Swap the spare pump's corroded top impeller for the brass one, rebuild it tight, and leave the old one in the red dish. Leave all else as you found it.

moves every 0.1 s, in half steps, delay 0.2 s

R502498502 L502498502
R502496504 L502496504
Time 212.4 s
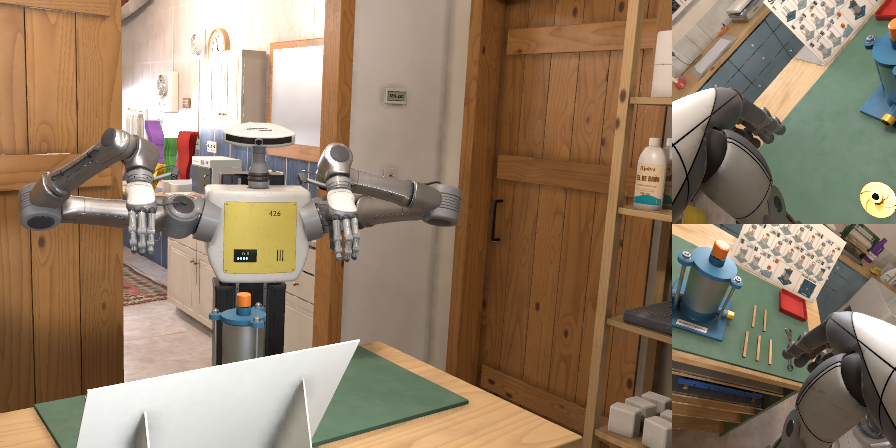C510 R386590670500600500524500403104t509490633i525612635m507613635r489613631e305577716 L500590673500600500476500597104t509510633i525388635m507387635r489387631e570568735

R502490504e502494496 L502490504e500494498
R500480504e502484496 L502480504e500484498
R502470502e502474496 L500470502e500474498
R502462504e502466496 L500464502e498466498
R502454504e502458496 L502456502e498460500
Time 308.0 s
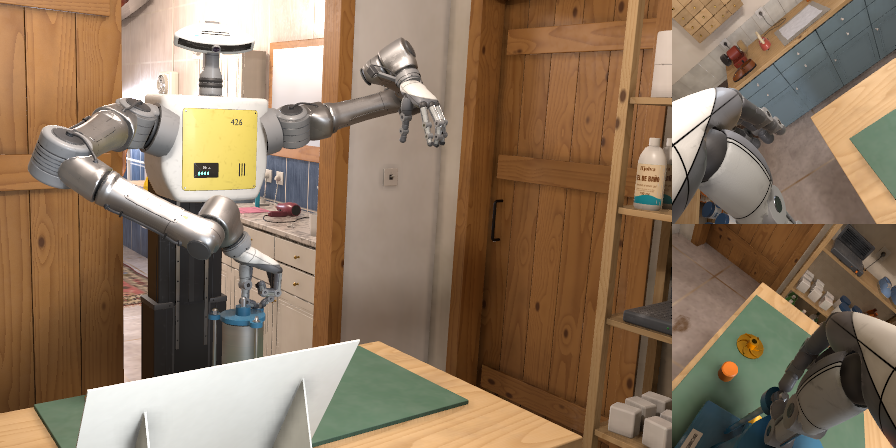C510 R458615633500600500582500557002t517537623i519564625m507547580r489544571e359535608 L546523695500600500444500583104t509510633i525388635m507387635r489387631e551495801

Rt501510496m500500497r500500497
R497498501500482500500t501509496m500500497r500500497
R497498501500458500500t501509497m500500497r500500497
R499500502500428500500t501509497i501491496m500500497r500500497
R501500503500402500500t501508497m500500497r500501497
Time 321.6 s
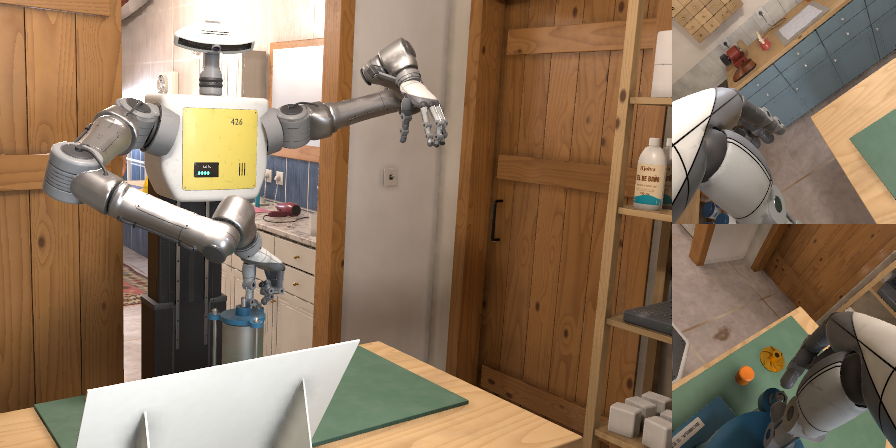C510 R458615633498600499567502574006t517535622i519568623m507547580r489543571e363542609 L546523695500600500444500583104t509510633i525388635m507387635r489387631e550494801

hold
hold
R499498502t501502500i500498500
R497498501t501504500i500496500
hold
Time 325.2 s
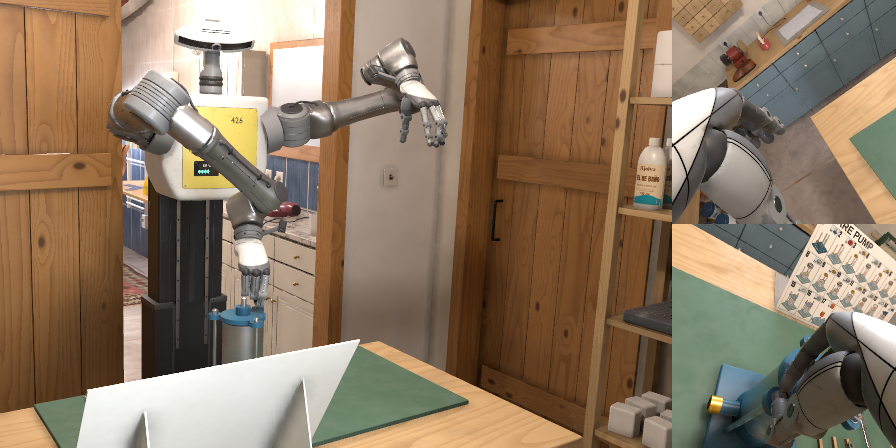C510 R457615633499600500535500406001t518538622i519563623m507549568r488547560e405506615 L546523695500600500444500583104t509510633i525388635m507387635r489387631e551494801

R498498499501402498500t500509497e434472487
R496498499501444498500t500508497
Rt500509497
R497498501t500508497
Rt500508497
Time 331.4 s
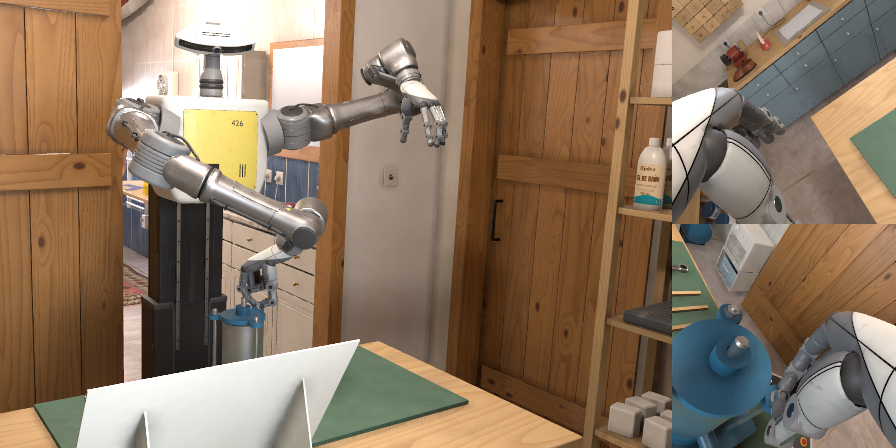C510 R458615634501600501404501528001t518538622i519563624m507548568r489546560e407534616 L547523695500600500444500583104t509510633i525388635m507387635r489387631e551495801

R496498499498382499500
R496496499498382499500e511438504
R496496499498384499500t500507498m500501499
R496496499498384499500
R496498499499386497500
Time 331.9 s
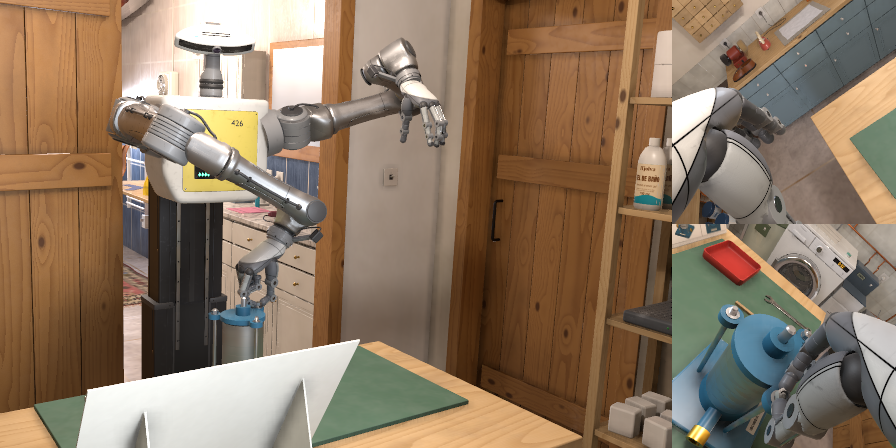C510 R457615634500600501428500430001t518538622i519563623m507548568r489547560e413520618 L546523695500600500444500583104t509510633i525388635m507387635r489387631e551495801

R496498499501386498500
R496496499500386500500t500508498i501493497
R498496499500386500500t500507498
R498498499501384498500t500508497e437448486
R498498499501384498500t500508497
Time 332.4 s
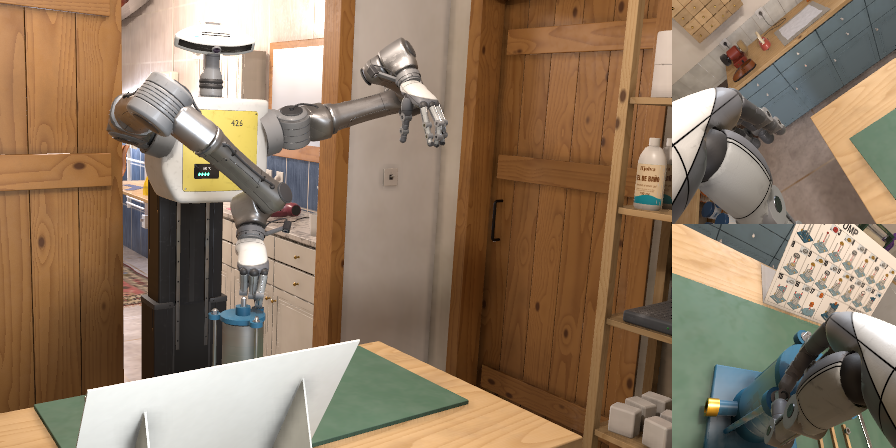C510 R457615633500600500524500403001t518538622i519562623m507549567r489547560e405506615 L546523695500600500444500583104t509510633i525388635m507387635r489387631e551495801

R496494499501402498500t500508498e433470487
R496490499503446499500t500507498
R496488499503484499500t500507498
R498486499t500507497
R497482501t500507497
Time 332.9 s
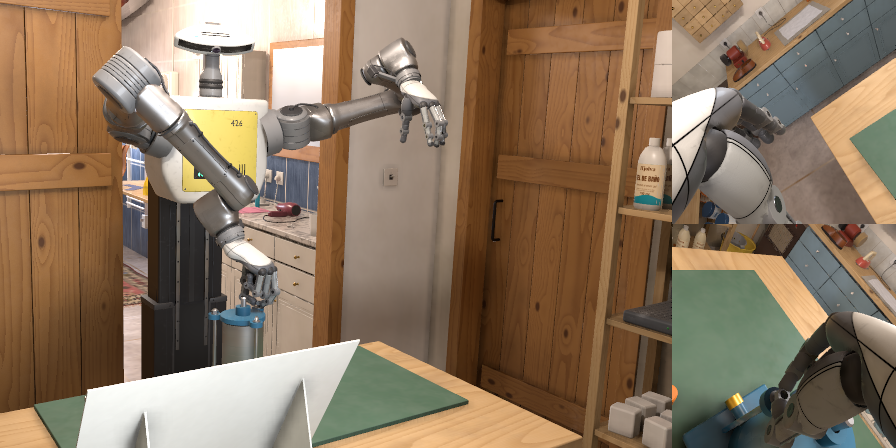C510 R457614633500600499590500457001t518538622i519563624m507549567r489547560e391496612 L546523695500600500444500583104t509510633i525388635m507387635r489387631e551495801

R497474501t500507498
R497472501t500507498
Rt500507498
Rt500507498
R496498499t500507498
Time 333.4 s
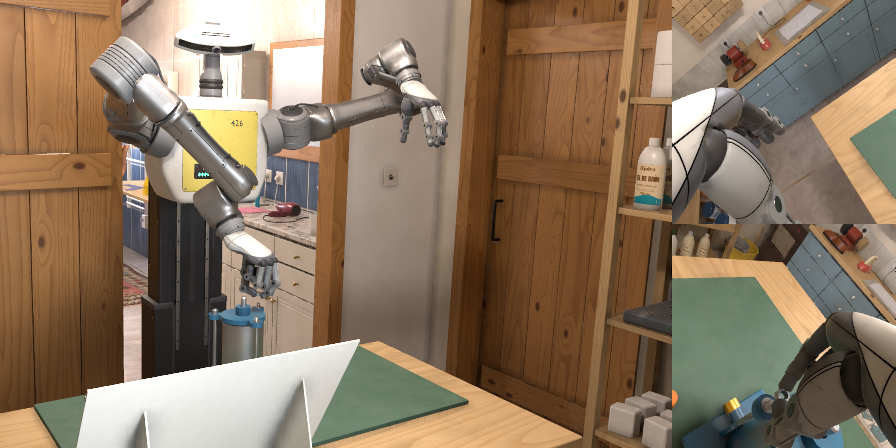C510 R457609633500600500590500456001t518538622i519563624m507549567r489547560e389491613 L547523695500600500444500583104t509510633i525388635m507387635r489387631e551495801

Rt500507498
R496490501500502500500t500507498
R494472500500508500500t500507497
R481458493500520500500t500507497
R452460479500538500500t500507498
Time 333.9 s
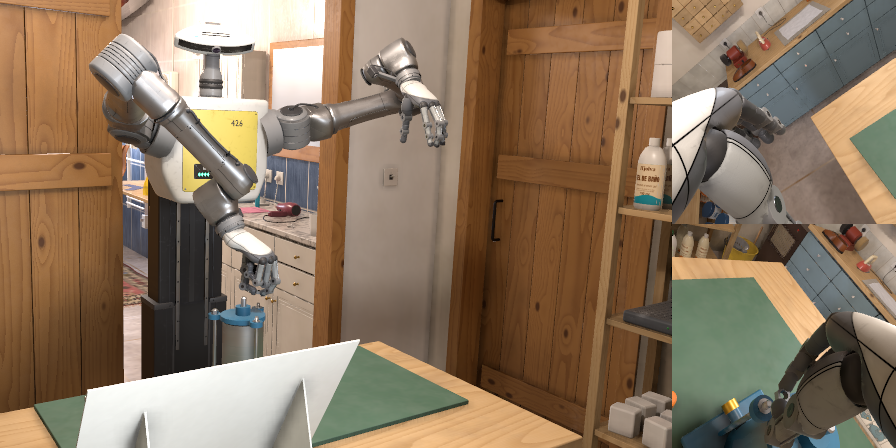C510 R457608633500600500590500456001t518538622i519563624m507549567r489547560e389490613 L547523695500600500444500583104t509510633i525388635m507387635r489387631e551495801

R426474463500552500500t500507498
R408488455500560500500t500507498
R403498451500562500500t500507498
R403500451499562502500t500507498e443510495
R403502451499564502500t500507498e446508496
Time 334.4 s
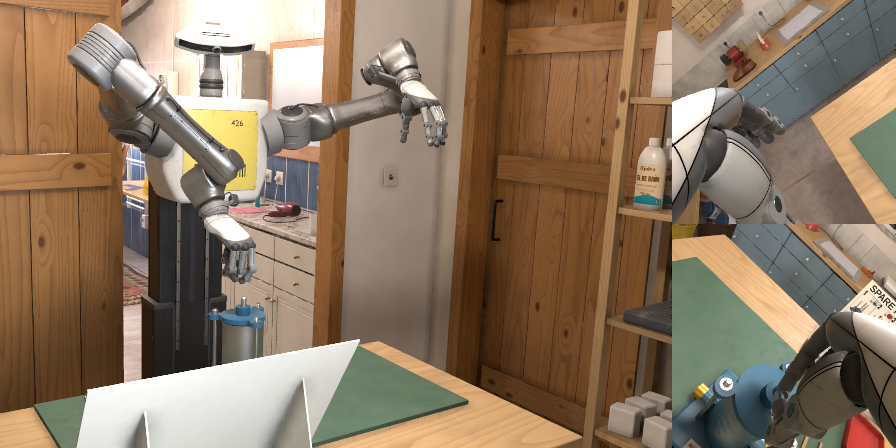C510 R444600626500600500569500427001t518538622i519563624m507549567r489547560e376486613 L546523695500600500444500583104t509510633i525388635m507387635r489387631e551495801

R403504451499564502500t500507498e446510498
R403512451499564502500t500507497e448516497
R407530452499564502500t500507497e464530494
R415550457499564502500t500507498e485546488
R432574465499562502500t499507498
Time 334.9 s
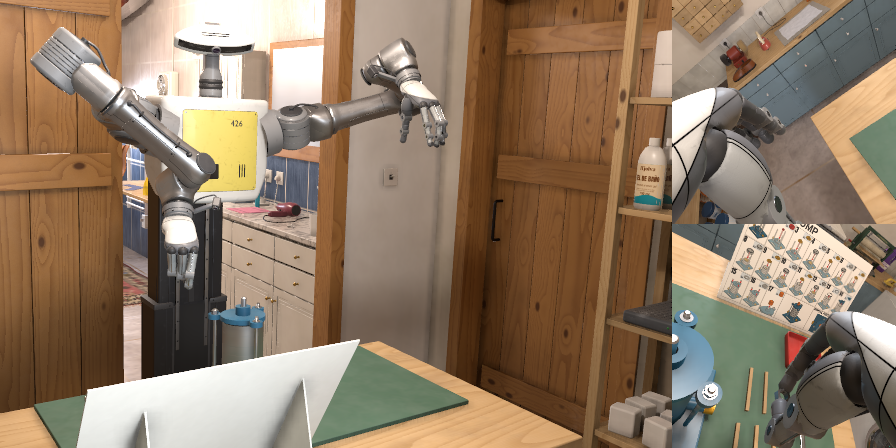C510 R420601613501600501519500402001t518538622i519563624m507549567r489547560e360489612 L546523695500600500444500583104t509510633i525388635m507387635r489387631e551495801

R448590473499562502500t499507498
R461598480499564502500t499507498
R467600484499564502500t499507498
R471602487497562501500t499507498
R470596489498558499500t499507497
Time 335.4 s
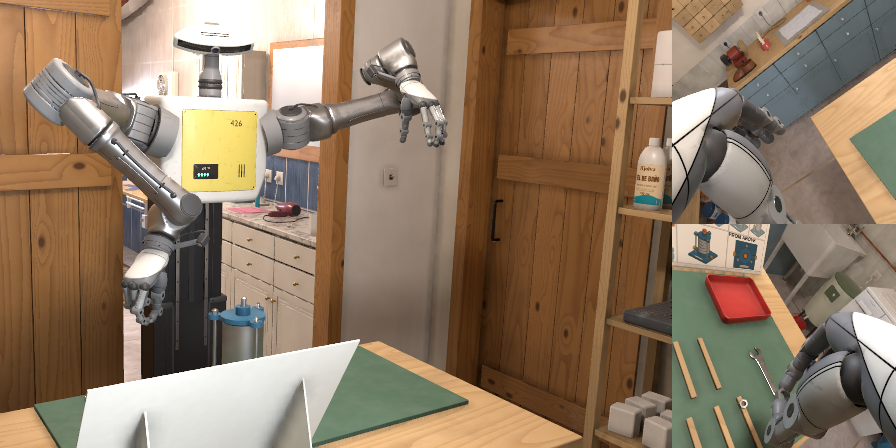C510 R403621604500600501463501407001t518538622i519563624m507549567r489547560e360506608 L546523694500600500444500583104t509510633i525388635m507387635r489387631e551495801

R474584491500552500500t499507497e522574499
R477568492500542500500t499507498
R485548495498530499500t499507498
R491528497498518499500t499507498
R494512498t499507498
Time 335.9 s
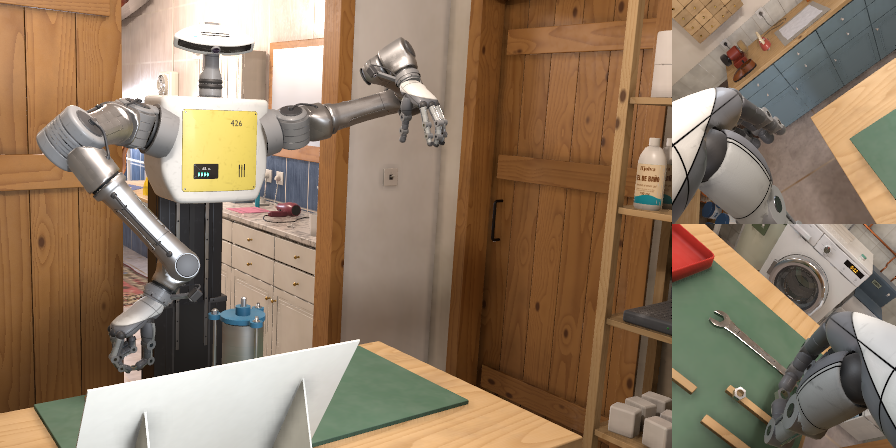C510 R397644601500600500423500436001t518538622i519563624m507549567r489547560e366527607 L546523695500600500444500583104t509510633i525388635m507387635r489387631e551495801

Rt499507498
Rt499507498
Rt499507497
Rt499508497
Rt499508497
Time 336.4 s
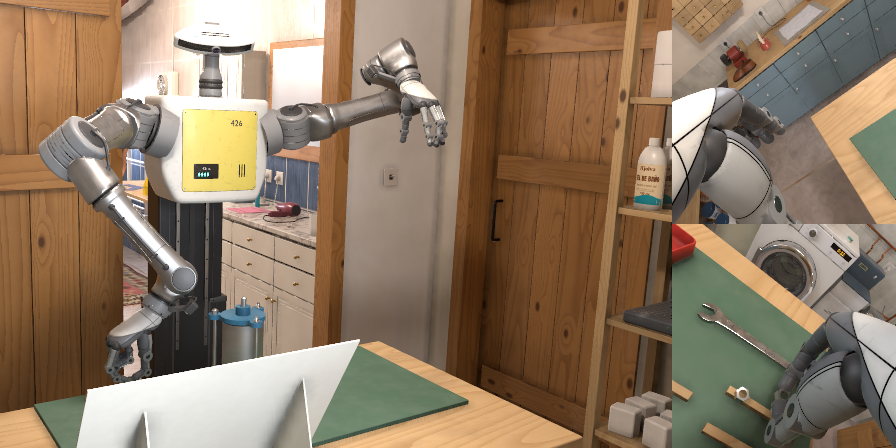C510 R396648600500600500418500443001t518538622i519563624m507549567r489547560e366531607 L546523695500600500444500583104t509510633i525388635m507387635r489387631e551495801

R500498500t499507498
Rt499507498
Rt499507498
Rt499507498
Rt499507498
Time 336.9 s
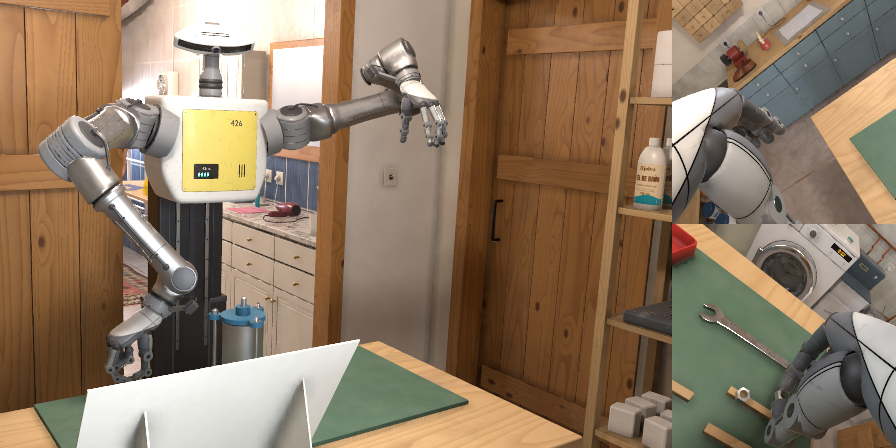C510 R396648600500600500418500443001t518538622i519563624m507549567r489547560e366531607 L546523695500600500444500583104t509510633i525388635m507387635r489387631e551495801

R497500501t499507498
R499514504t499507497
R500532506t499508497
R500536506t499507497
R499528504t499507498
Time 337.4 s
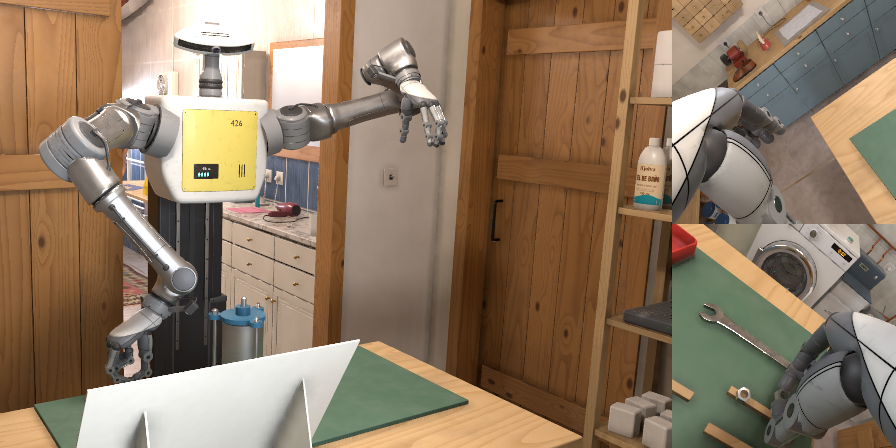C510 R396649600500600500418500443001t518538622i519563624m507549567r489547560e367532607 L546523695500600500444500583104t509510633i525388635m507387635r489387631e551495801

R497520501t499507498
R497516501t499507498
R497508501t499507498
Rt499507498
Rt499507498
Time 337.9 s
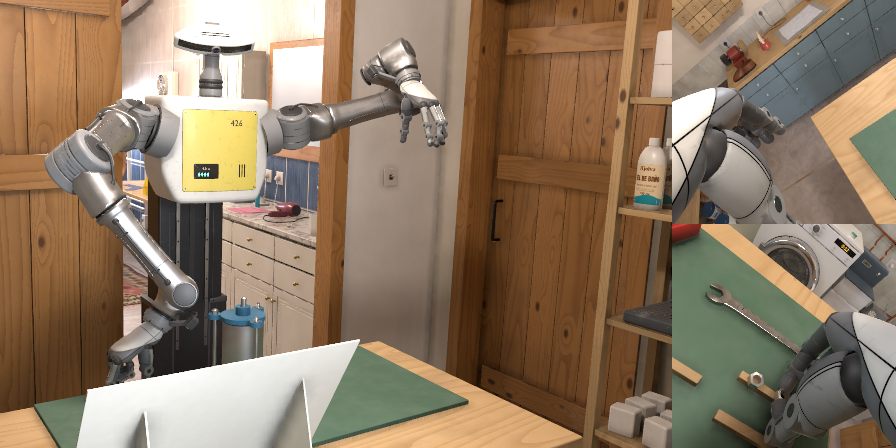C510 R396657601500600500418500443001t518538622i519563624m507549567r489547560e369538608 L546523695500600500444500583104t509510633i525388635m507387635r489387631e551495801

Rt499507498
Rt499506498i501494498
Rt500503499i501497499
Rt500499500i500501500
hold
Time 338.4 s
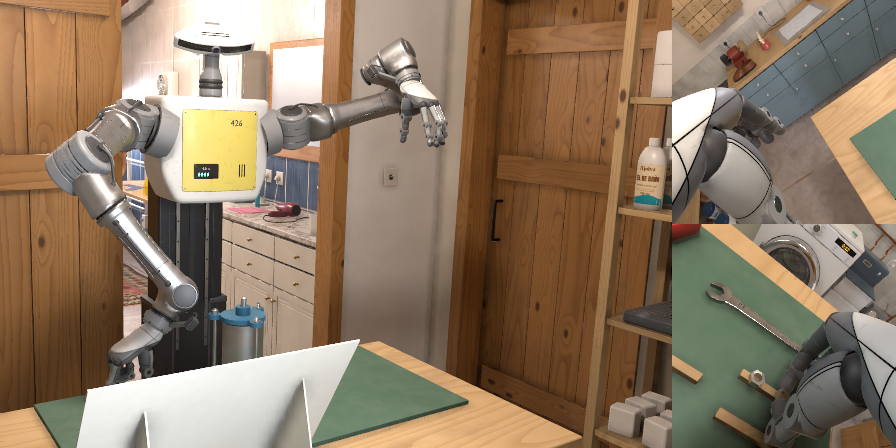C510 R396657601500600500418500443001t518538622i519563624m507549567r489547560e369538608 L546523695500600500444500583104t509510633i525388635m507387635r489387631e551495801

Rt500499500
Rt500499500i500501500
Rt500498500i500502500
Rt499494500i499506500m500499503r500499502
Rt499495500m500498507r500499505
Rm500499509r500499506
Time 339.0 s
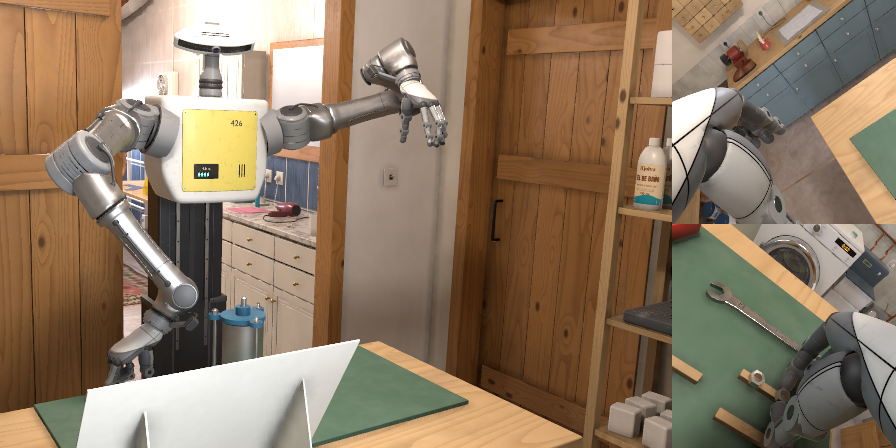C510 R396657601500600500418500443006t517535622i519565624m507549567r489547560e369538608 L546523695500600500444500583104t509510633i525388635m507387635r489387631e551495801

Rt500499500m500499508r500499506
R497482501m500500506r500499505
R499460502500502500500r500498505
R506436502500526500500
R511424506503554499500
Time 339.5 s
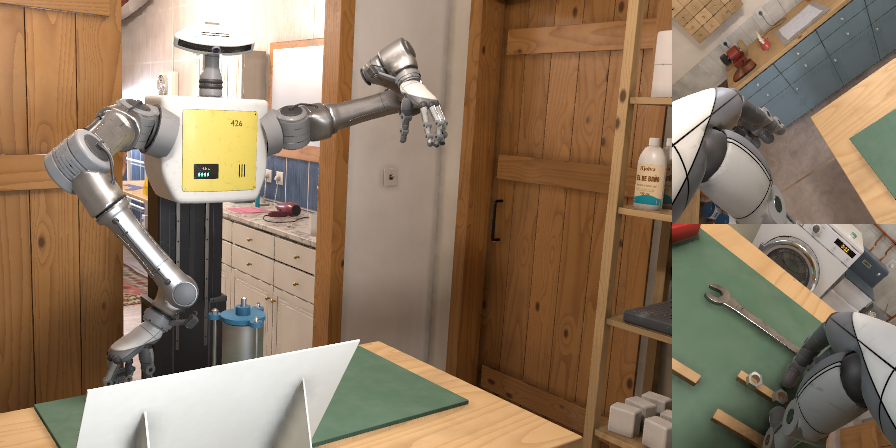C510 R396655601500600500418500443011t516531622i518570624m507547579r489545569e368537608 L546523694500600500444500583104t509510633i525388635m507387635r489387631e551495801

R514416507503578499500
R518414509502592501500m499500501
R520414509502598501500
R520416509502600501500m500500501
R518414509502600501500e477478500
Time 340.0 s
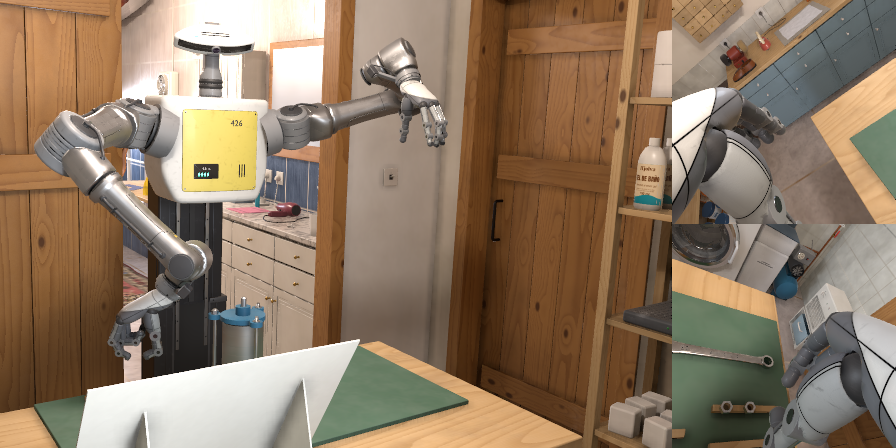C510 R400634602500600500400500498011t516531622i518570624m507547580r489543571e364528607 L546523695500600500444500583104t509510633i525388635m507387635r489387631e551495801

R519414511500600500500
R521414512501598498500
R521414512503600499500
R529420514503600499500
R542428519503600499500
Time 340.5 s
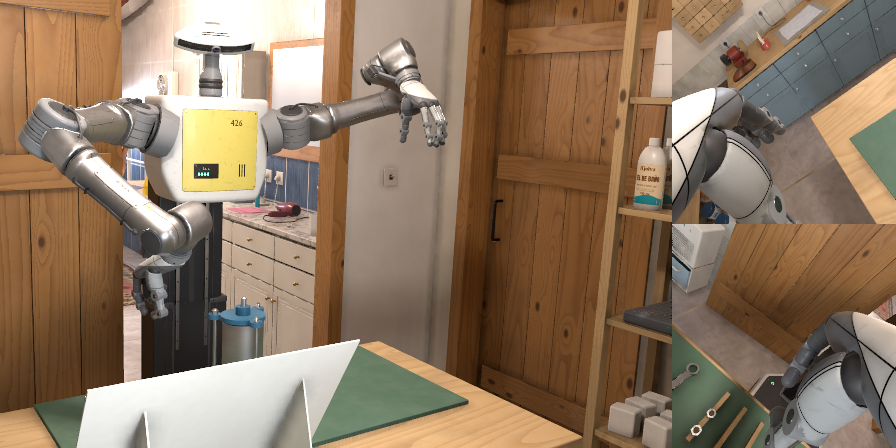C510 R406612605500600499435501576011t516531622i518571624m507547580r489543571e356522607 L546523695500600500444500583104t509510633i525388635m507387635r489387631e551495801

R556444526501598498500e463486508
R568460530501600498500e468490508
R577478536501600498500e472496507
R578490536501600496500e476496507
R575504535501598496500
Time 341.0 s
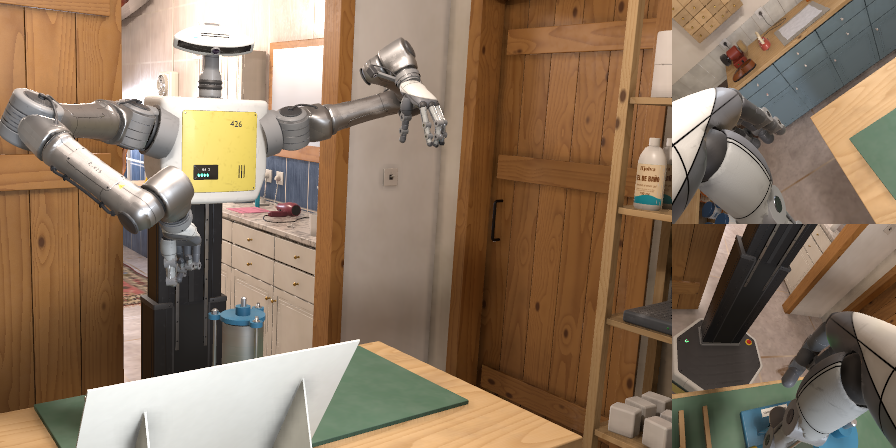C510 R419598611499600499519501598011t516531622i518571624m507547580r489543571e345518609 L546523694500600500444500583104t509510633i525388635m507387635r489387631e551496801

R568514530501594496500
R545526522501576496500
R521530512499556496500
R505524504499534496500
hold
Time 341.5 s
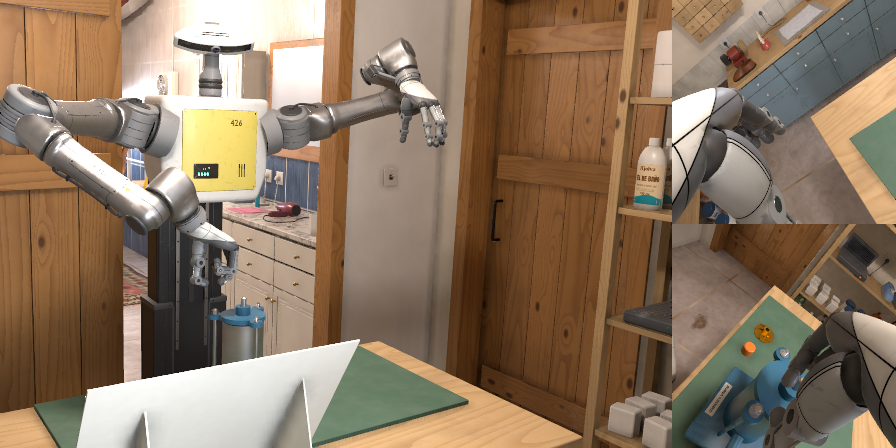C510 R436601618498600500582501557011t516531622i518571624m507547580r489543571e341516610 L546523695500600500444500583104t509510633i525388635m507387635r489387631e551495801

R497502501
hold
hold
hold
R499516504500494500500i500499500
R499534504500490500500t500504499i500496499m500500499r500500499
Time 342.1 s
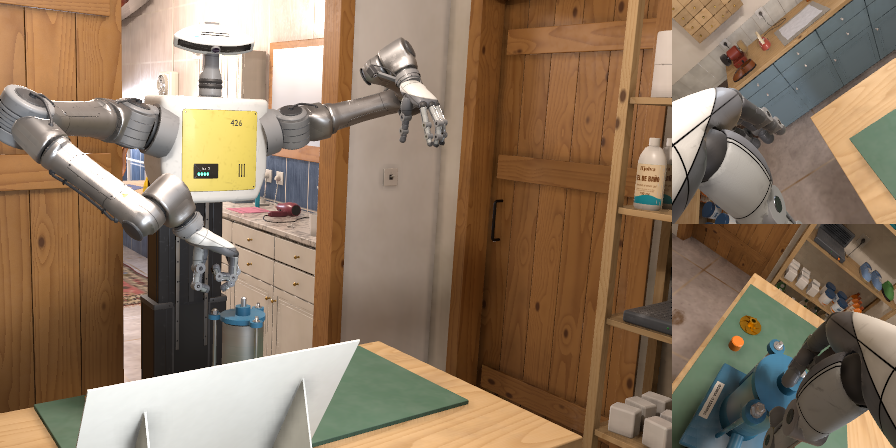C510 R436603618500600500587500548011t516531622i518571624m507547580r489543571e339516611 L546523694500600500444500583104t509510633i525388635m507387635r489387631e551495801

R499544504500488500500t500502500i500498500m499500500r500501500
R499542502498488499500t500502499i500498499r500501500
R497530501t500500501i500500501m500500501r500500501
R499518502i500499500
R497512501500500500500
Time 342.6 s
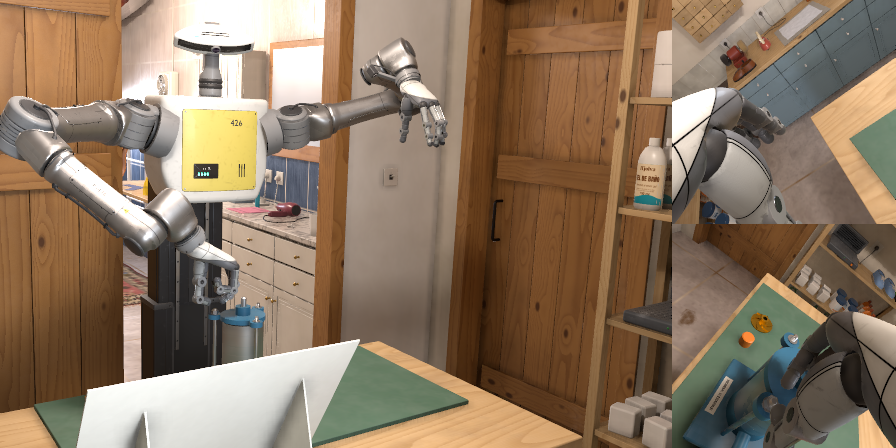C510 R436612618500600500583500555008t517533622i518568624m506547580r489544571e341523610 L546523694500600500444500583104t509510633i525388635m507387635r489387631e551495801

R497510503
hold
R499500502
Rt500500499
hold
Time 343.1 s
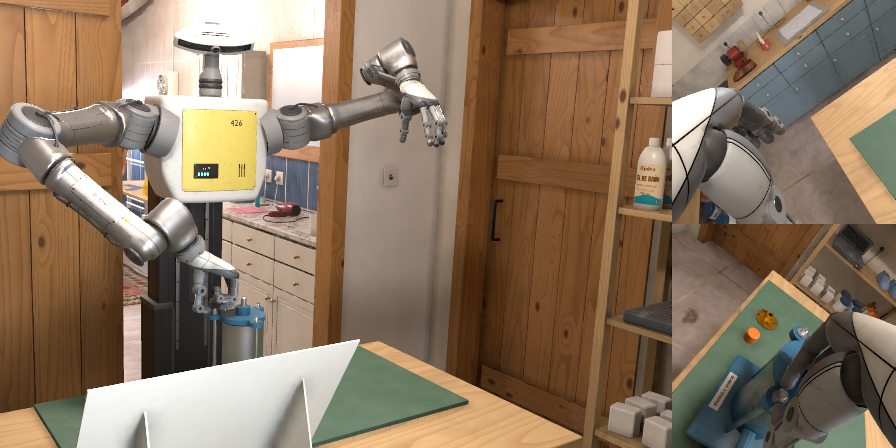C510 R436615618500600500583500556008t517533623i518568624m507546580r489543572e342525610 L546523695500600500444500583104t509510633i525388635m507387635r489387631e551495801

Rt500501500
Rt501505500i501496500
R499498502i501495500
Rt501505500i501495500
Rt501505500i500495500
Rt500503499i500496498m500500499r500500499
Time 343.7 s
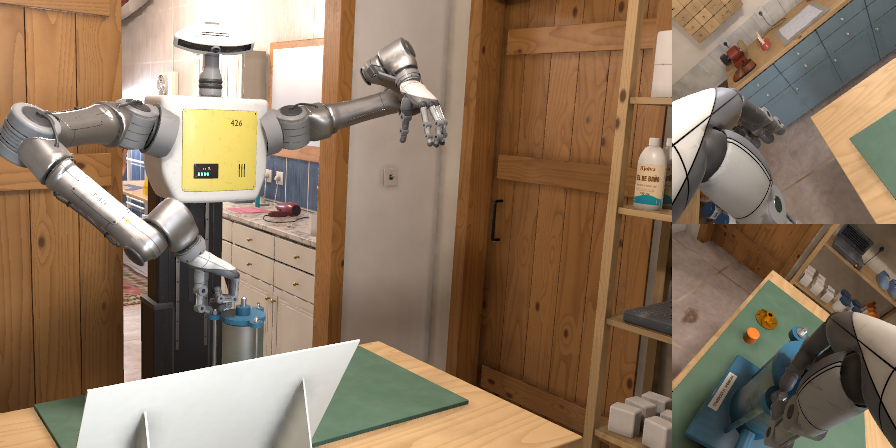C510 R436615618500600500583500556002t517537622i519565624m507547580r489543572e342525610 L546523695500600500444500583104t509510633i525388635m507387635r489387631e551495801

Rt501511496i502490495m500500497r500500497
Rt502517492i504483490m500500496
Rt502519492i504482490r500500497
Rt502519492m500500497r500500497
Rt502519492m500500497r500500497
Rt503520491m500500497r500500497
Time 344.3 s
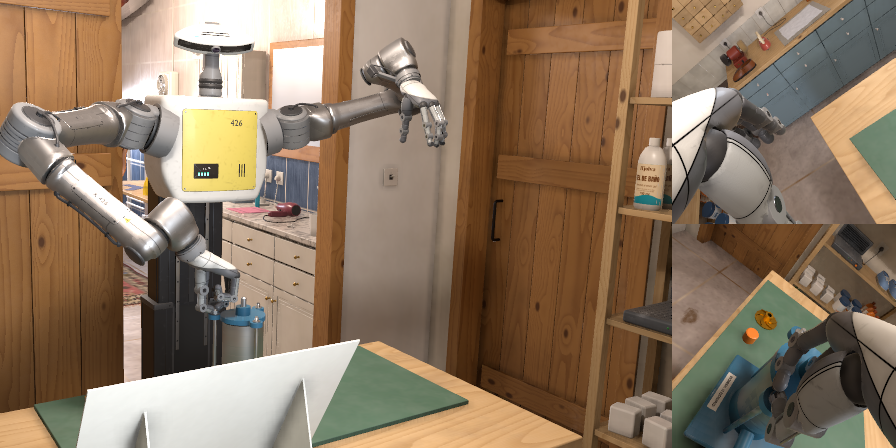C510 R437615618500600500583500556000t518539622i522561623m507547577r489544568e342525610 L546523695500600500444500583104t509510633i525388635m507387635r489387631e551495801

Rt502520491m500500497r500501497
Rt502520491m500500497r500501497
R498502499500498500500t502520491i503484492m500500497r500501497
R498502499500494500500t502520491m500500497r500501497
R498502499500480500500t503520491m500501497
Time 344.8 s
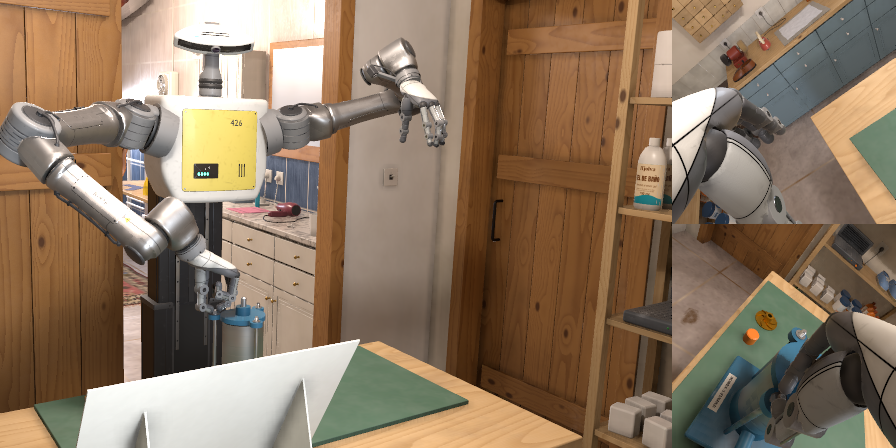C510 R436615618500600500583500556000t518539623i519562623m507547572r489544563e342525610 L546523695500600500444500583104t509510633i525388635m507387635r489387631e551495801

R497504501500464500500t502519491r500501498
R497504503500448500500t503520490r500501499
R495504502498434499500
R495504502498416499500
R497506503500402500500
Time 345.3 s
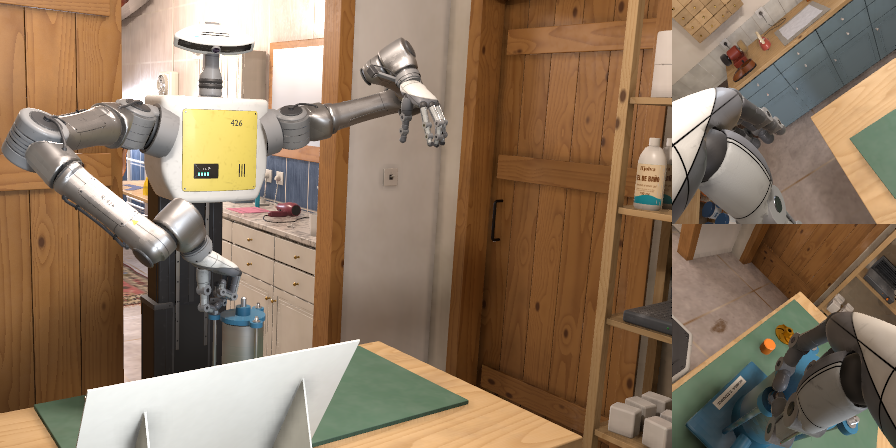C510 R437615618500600500563500578000t518540623i526560623m507548568r489546560e347528609 L546523695500600500444500583104t509510633i525388635m507387635r489387631e551495801

R497506503499392502500
R497506503497390501500
R497506503497390501500e607492502
R495506502499388502500
R496506501499388502500
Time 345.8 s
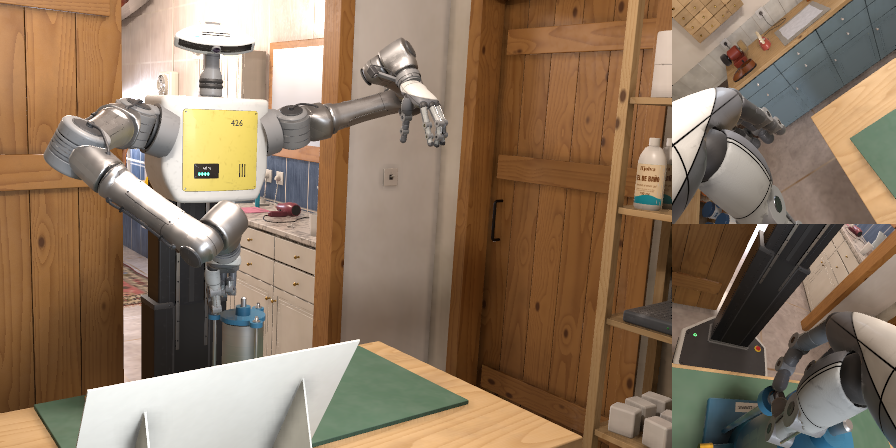C510 R437615619501600500478500598000t518539622i526560623m507548568r489546560e368530607 L547523695500600500444500583104t509510633i525388635m507387635r489387631e551495801

R496506501499390502500t506520490i497484491m500501499
R496506501500388500500t506520490
R496506501500388500500t506520490
R497506503500390500500t507521490i503485493e550464509
R497506503497390501500t507521490
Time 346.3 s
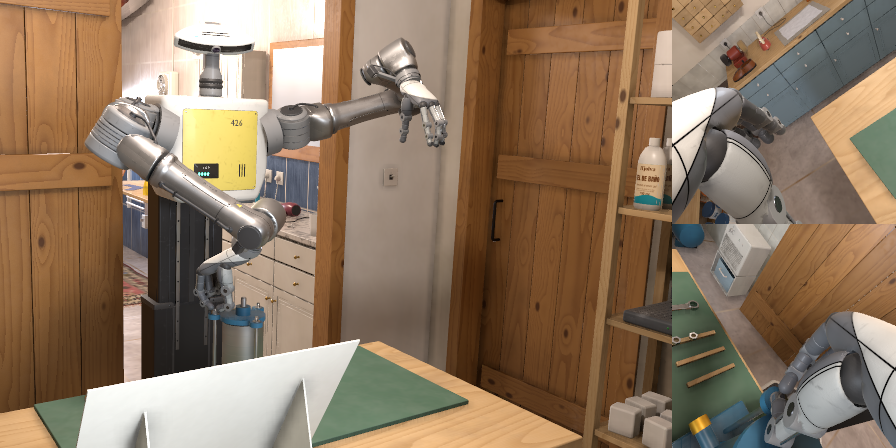C510 R436615619501600500406501535000t518539622i519562622m507549568r489546560e388524609 L546523695500600500444500583104t509510633i525388635m507387635r489387631e551495801

R497506503499390502500t507521490
R497506501499390502500t507521490
R496506501500388500500t507520490
R496506501502388501500t507520490
R496506499502390501500t507520490i503485494
